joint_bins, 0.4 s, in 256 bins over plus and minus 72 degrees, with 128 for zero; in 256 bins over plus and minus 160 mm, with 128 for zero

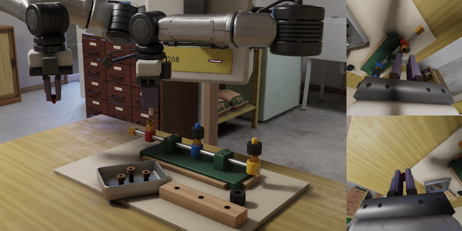R joints 124 58 -123 126 -78 78 -146, 414 -274 156, 0 0 -100, -45 89 0, 10. L joints 96 10 -90 117 -85 88 26, 348 -55 136, 0 0 -100, -99 -16 0, 16. Torso joints 564. Base. Camera 1335 248 417, -93 -23 -29, -24 97 0

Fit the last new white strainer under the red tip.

128 128 128 128 128 128 128 26 128 127 128 127 128 128 129 37 128 128 128 128
